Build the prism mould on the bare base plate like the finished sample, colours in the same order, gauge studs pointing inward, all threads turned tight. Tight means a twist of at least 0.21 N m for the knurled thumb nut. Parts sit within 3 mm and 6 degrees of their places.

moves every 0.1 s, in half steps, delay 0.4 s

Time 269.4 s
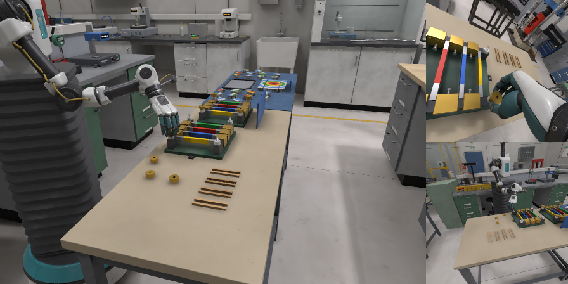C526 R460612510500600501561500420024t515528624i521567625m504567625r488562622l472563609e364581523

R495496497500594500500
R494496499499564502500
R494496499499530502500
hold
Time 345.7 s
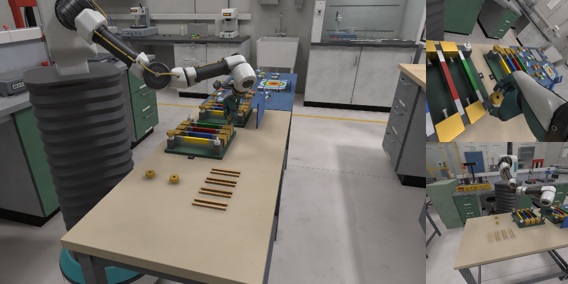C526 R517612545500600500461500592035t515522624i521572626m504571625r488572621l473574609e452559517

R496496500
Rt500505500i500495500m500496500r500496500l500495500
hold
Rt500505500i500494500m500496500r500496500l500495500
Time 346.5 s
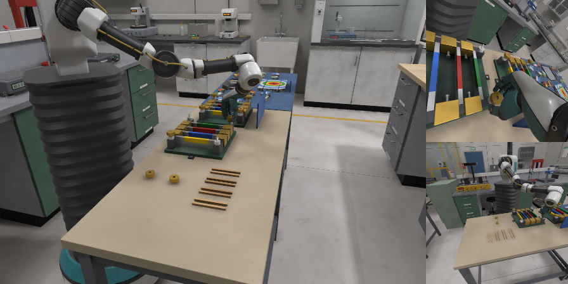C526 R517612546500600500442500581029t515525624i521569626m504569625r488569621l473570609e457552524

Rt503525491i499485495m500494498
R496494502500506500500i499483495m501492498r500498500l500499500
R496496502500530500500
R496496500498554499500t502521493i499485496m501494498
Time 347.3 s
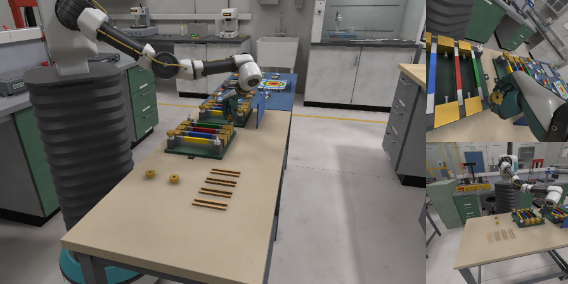C526 R518612546500600500449500586023t515529624i521567625m504567625r488562621l473564609e455554522

R497496501500586500500t503512497m500496499
R497496501500586500500t503511497
R497496501499588497500t502509498i499492498
R497498501498588499500t502508498m501497499
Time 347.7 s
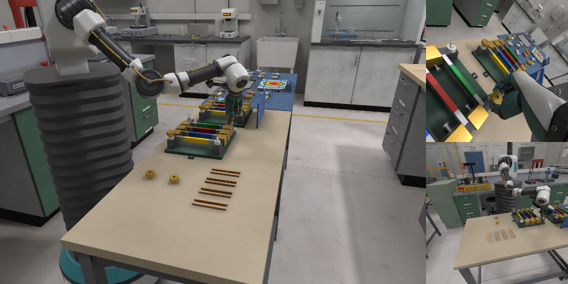C526 R517612546500600500500500600024t514529624i521568626m504567625r488562621l473564609e442567507

R497496501500592500500
R497498501500598500500t501506498
R498498499498602499500t501507498m500497499
R496496500498606499500t501509498i500491498
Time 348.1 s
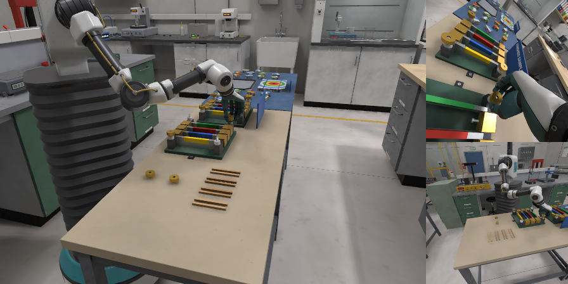C526 R517612546500600500557500582024t515529624i521568626m503567625r488562621l473564609e430575501

R496496500498610499500t502512497i500490497m500496499
R498498499497610501500t502513497i499489497
R498498499499612502500t501512497
R498496499499610502500
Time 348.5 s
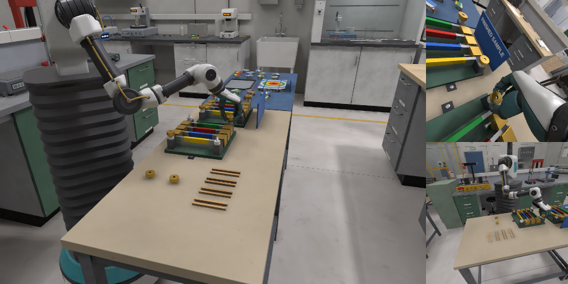C526 R517612546500600500596500528024t515528624i521568626m504567625r488562621l472564609e421582512

R498496499497610501500t501511497m500498499
R498496499497610501500i499490497
R497496498498608499500
R497496498498604499500
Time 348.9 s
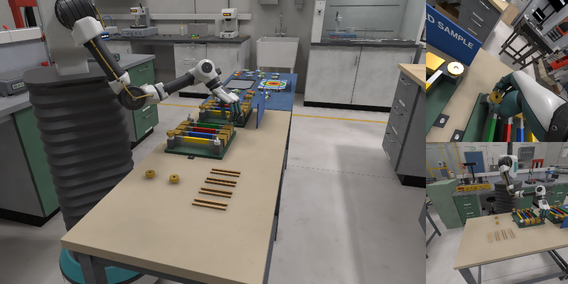C526 R517612546500600501589500454023t516529624i521568626m504566625r488562621l472564609e421582531

R497496498500596500500t500513497
R497496498500592500500t500515496
R497496498500566500500
R494496499500532500500t502515496
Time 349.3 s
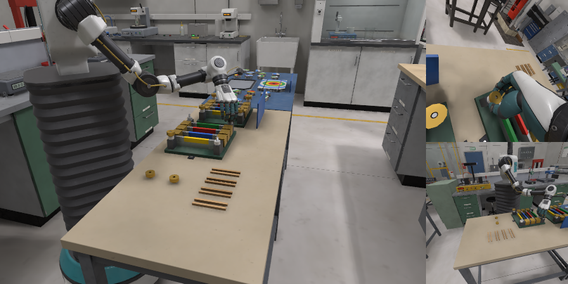C526 R517612546500600500531500405024t516528624i521567625m504566625r488562621l472564609e433572545

R494496499
hold
hold
Rt501510498i500494499m500499500
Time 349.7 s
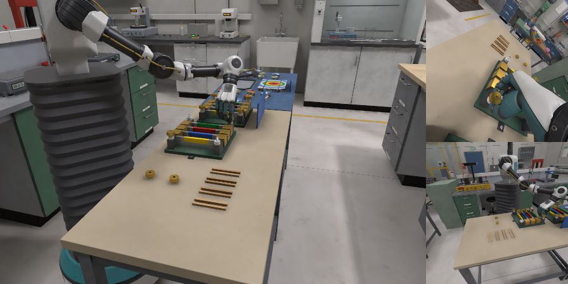C526 R518612546500600499472499404024t514528624i521567625m504566625r488562621l472564609e447556551

R497496498500494500500t500502500i500499500m500499500
R496496500500466500500t500499500i500502500m500502500r500502500l500502500
R496498500502434501500t500497500i500504500m500504500r500504500l500504500
R494500501502410501500t500497499i500504500m500505500r500505500l500505500
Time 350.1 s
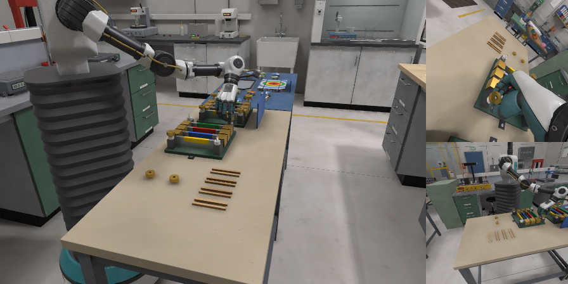C526 R518612546500600499468500405024t515527624i521567625m504565624r488562621l473564609e448556551

R497498501501400498500m500503500r500503500l500503500
R497498501501396498500i500501500
R497496501500394500500t500499500m500501500r500505500l500505500
R497496501498390499500
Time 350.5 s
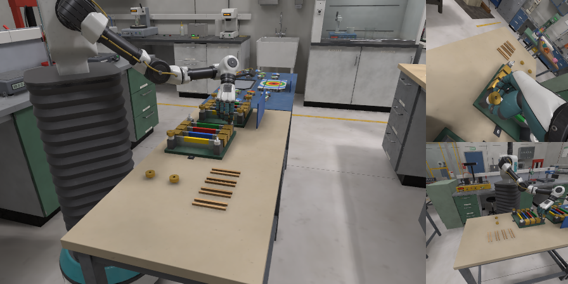C526 R517612546499600500497500400030t515524625i521569625m504568625r488565621l472567609e442562549

R497496501500390500500
R496498500500390500500m500501501
R496496500500390500500
R497498501500390500500
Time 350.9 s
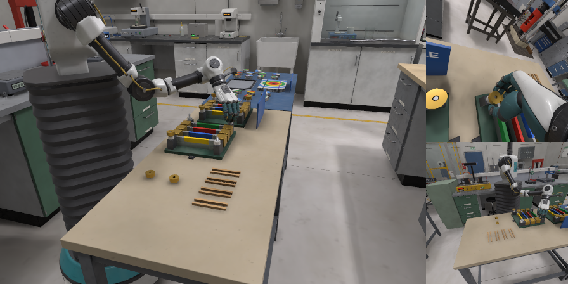C526 R517612546499600500565500424034t515522624i521571625m504570625r488569621l472571609e427577540

R499496502502390501500
R497498501502394501500
R497496501502398501500
R497498501502404501500
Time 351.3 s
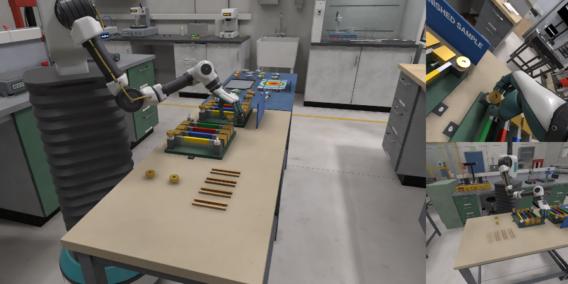C526 R517612546500600499600500492035t515522624i521571625m504572626r488571621l472574609e419584524

R499496502502410501500
R500496500501412503500
R500496500501414503500
R498496499501414503500
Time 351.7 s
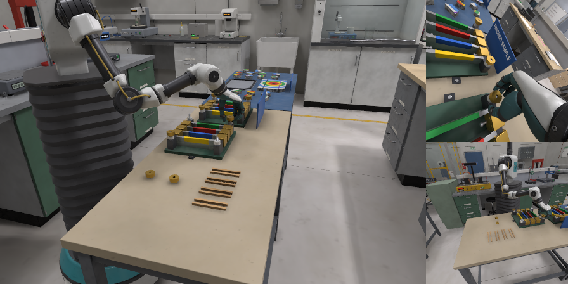C526 R517612546501600499579500561035t515522624i521572625m504572626r488571621l472574609e424580506

R497496501502414501500
R499496502502412501500
R499496502502412501500
R499494502500420500500
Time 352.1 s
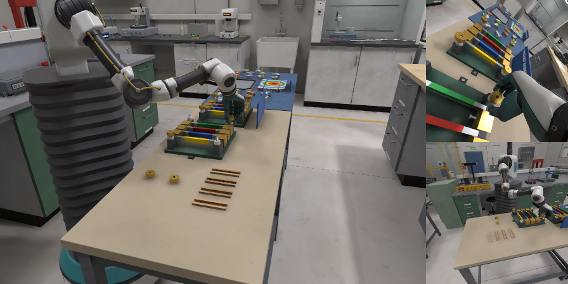C526 R517612546500600499530501595035t515522624i521571625m504572626r488571621l472574609e435572502

R497496501500428500500
R496496500500446500500
R494494501500470500500
hold
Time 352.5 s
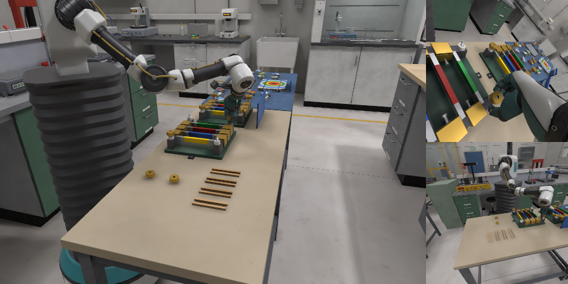C526 R517612546500600500469500595035t515522624i521571625m504572626r488571621l472574609e448563513

hold
hold
Rt500504501i500495500m500495500r500496500l500495500
Rm500494500
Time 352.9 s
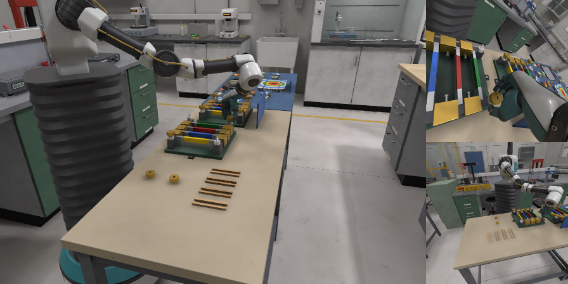C526 R517612546500600500441500581035t515522624i521571625m504572626r488571621l472574609e457551524

Rt500505500i500495500m500494500r500496500l500495500
Ri500498499m500499499r500494500l500495500
Rt501510497i499495498m500498498
Rt501517495i499492498m500496498
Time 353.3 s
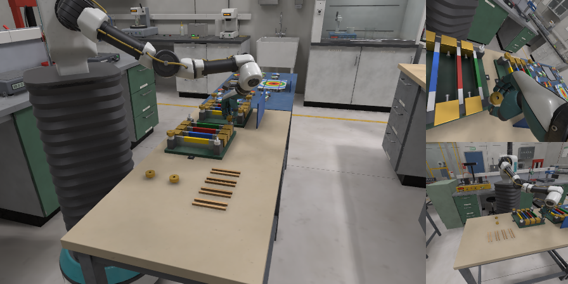C526 R517612546500600500442500581031t515523625i521569626m504569626r488569621l472571609e457551524

Rt502520494i499489497m500494498
R497494501498506499500t502523492i500486496m501493497
R497494501498526499500
R496494500498548499500t502521493i499485496m501492498r500498500l500498500
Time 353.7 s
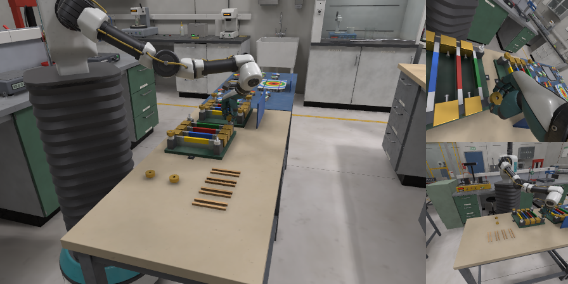C526 R517612546500600500442500581025t515527624i521567625m504567625r488563621l472565609e457551525

R496494500501568498500
R496494500501580498500t502519494i498486496
R496496500501584498500t503517495i499488497m500493498
R496496500500588500500t503515496i499489497m500494498
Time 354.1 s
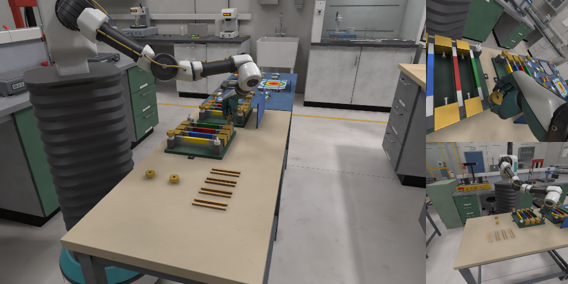C526 R518612546500600499451501587023t515529624i522567625m504567625r488563621l472565609e455554522

R497496501500588500500t503513496i499490497
R497496501500588500500t503511497i499491498
R497496501499588497500m501495498
R497496498499588497500
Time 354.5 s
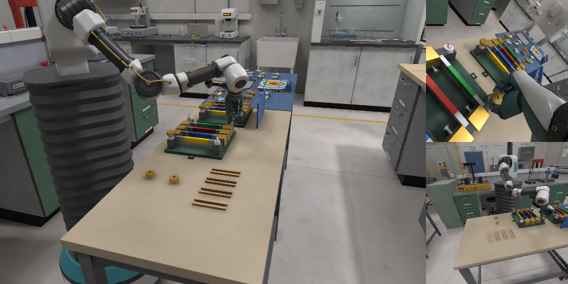C526 R517612546500600500504500600023t514529624i521567625m504567625r488561621l472563609e443567508

R497496498498592499500
R498496499498596499500t502511497
R498496499498602499500
R496496500498606499500t501511497i499489497
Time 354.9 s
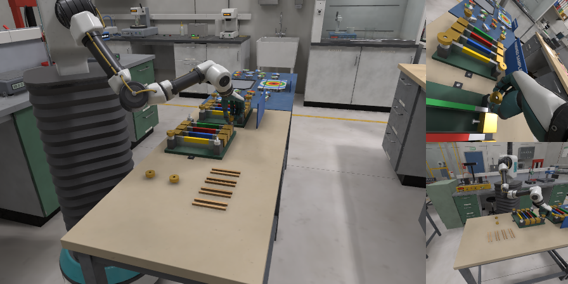C526 R517612546500600500561500579024t515528624i521568626m504567625r488561621l472563609e431575501

R498496499497610501500
R498496499497612501500
R497496498497612501500
R496496500497610501500t501513496m500496499
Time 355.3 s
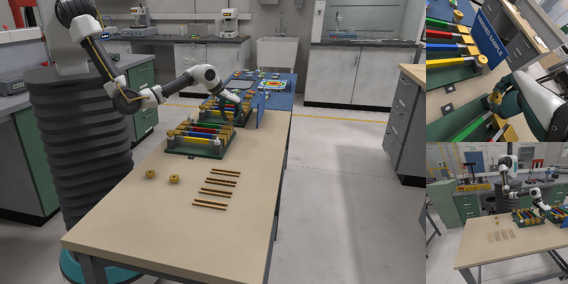C526 R517612546500600501597500523024t516529624i521568626m504567625r488561621l472563609e421582510

R497496501497610501500
R497496501497608501500
R497496501498606499500
R498496499500606500500
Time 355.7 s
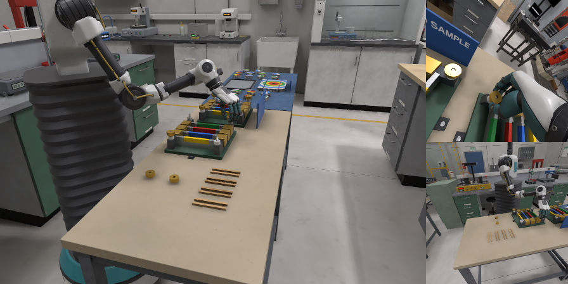C526 R517612546500600501586500448023t516528624i521568625m504566625r488561621l472563609e421583530

R497494498500600500500
R498496499500594500500t500515496i500489497
R497496498500572500500m500498500
R497494498500538500500
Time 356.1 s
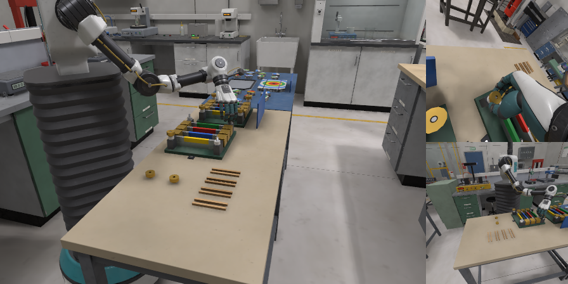C526 R517613546500600500527500404023t516528624i521567625m504565625r488561621l472563609e432573544

Ri499491497
Rt503515496i499492498
Rt503513497m500498499
Rt502510498i499494499m500499500
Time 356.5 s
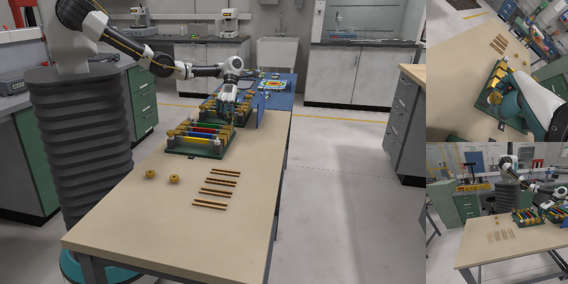C526 R518613546500600500470500405023t514527624i522566625m504565625r488561621l472563609e447557551

R496496500t500503499i500498499
R496496500501494498500t499499500i500501500m500501500r500501500l500501500
R496496500501466498500t499497500i500503500m500504500r500504500l500504500
R496496502500434500500t499497500i500505500m500506500r500505500l500505500
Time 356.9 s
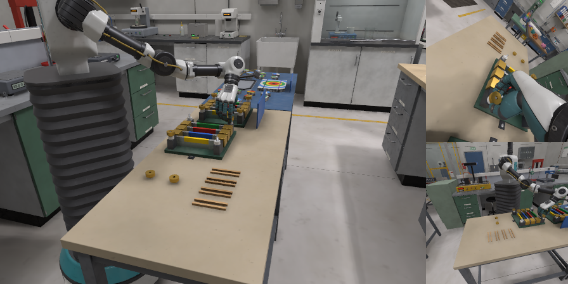C526 R518612546500600500468499405024t515527624i521566625m504565625r488561621l472563609e448555551

R494498501500412500500m500504500r500504500
R494498501500400500500t500498500i500501500m500503500r500506500l500506500
R496498500500396500500t501499500i500501500r500506500l500506500
R497498501500392500500r500505500
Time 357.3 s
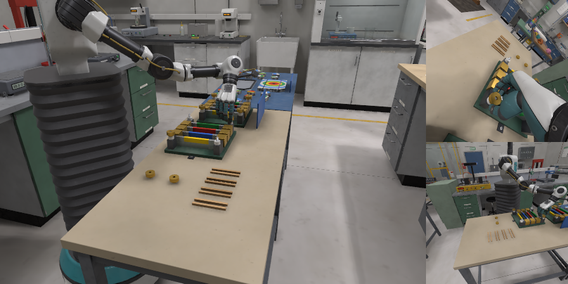C526 R517612546500600500482500402029t514524624i521568625m504567625r488563621l472565609e446559550

R498496499498392499500t501500500
R497496501498390499500
R497496501500390500500
R496498500500388500500
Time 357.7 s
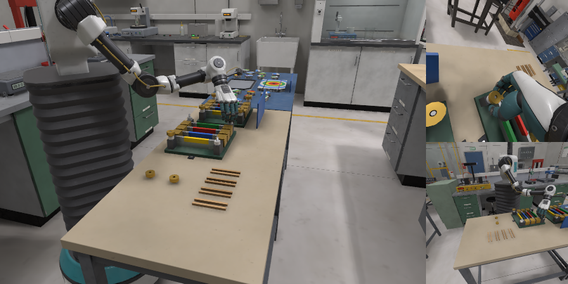C526 R517612546499600500550500413034t514522624i521571625m504571625r488570621l472572609e431574543

R497498501502390501500
R497498501502390501500
R497496501502394501500
R497496501502398501500
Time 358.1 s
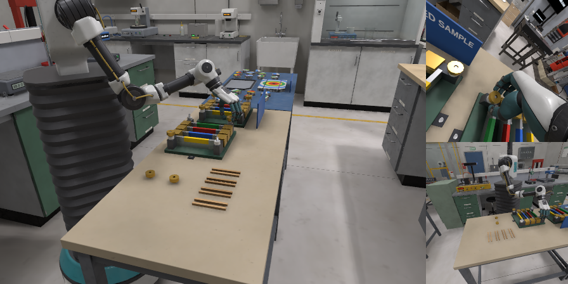C526 R517612546500600499596500472035t515522624i521572625m504571625r488572621l472573609e420583529

R499496502502404501500
R500496500502410501500
R500496500501412503500
R500496500501412503500
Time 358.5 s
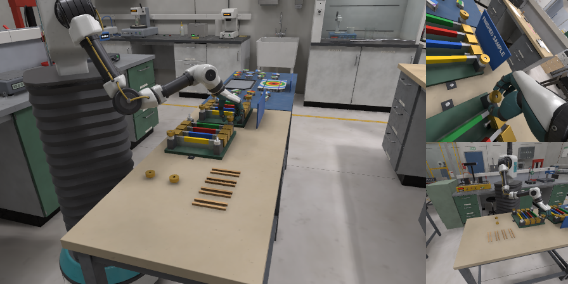C526 R517612546500600499588500547035t515522624i521572625m504571625r488572621l472573609e422582510

R500496500501414503500
R498496499502412501500
R497496501502412501500
R499496502500414500500
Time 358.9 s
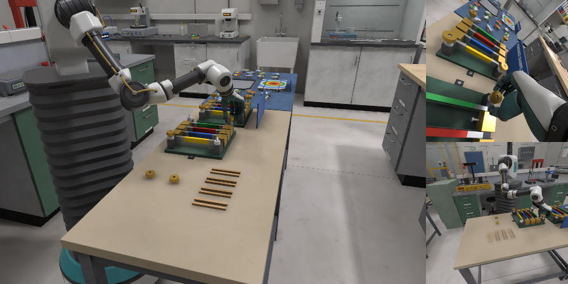C526 R517612546500600499543501590035t515522624i521572625m504571625r488572621l472573609e431574501

R499494502500422500500
R497494501500430500500
R494496501500446500500
R494494501500470500500
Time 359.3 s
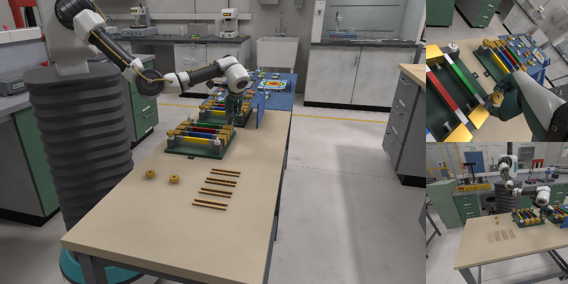C526 R517613545500600500484500599035t515522624i521572625m504571625r488572621l472573609e444566509

hold
hold
R496496500498500499500
hold
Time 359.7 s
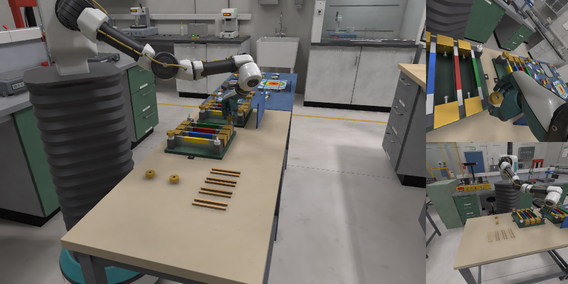C526 R517613546500600500443500582035t515522624i521572625m504571625r488572621l472573609e456553523

hold
R496496502500502500500t500505500i500496500m500495500r500496500l500495500
Rl500494500
Rt500505500i500495500m500495500r500496500
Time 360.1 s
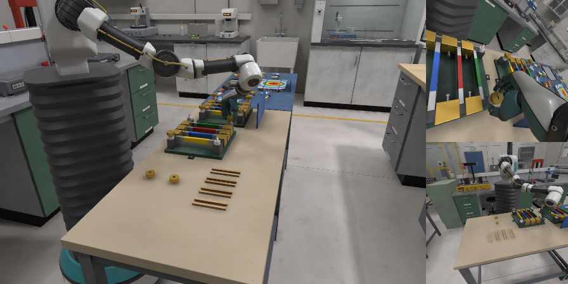C526 R517612545500600500441500581035t515522624i521572625m504571625r488572621l472573609e457551524

Rt501500500i499500500m500499500r500495500l501496500
Rt501509498i499496499m500497499
Rt502518495i499491498m500495498r500497500l500498500
Rt502522493i500489497m500493497
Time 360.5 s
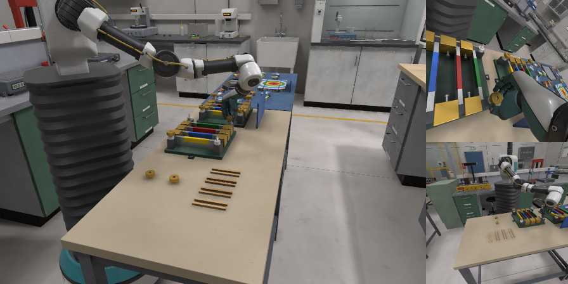C526 R517612546500600500442500581028t515526624i521569625m504568626r488568621l472569609e457552525

R497496501500504500500t502520494i500489497
R497496501500526500500i500488497m501492498r500498500l500498500
R496496500498548499500t501516495i499489497m501493498
R494496499499568497500m501494498
R496496500501578498500m500494498
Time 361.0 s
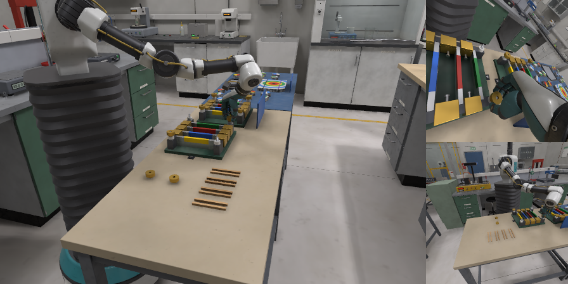C526 R517612546500600500442500581024t515529624i521568625m504567625r488564621l472565609e457552524

R494496501501586498500t503517495
R497496501500588500500
R497496501500588500500
R497496501501588498500
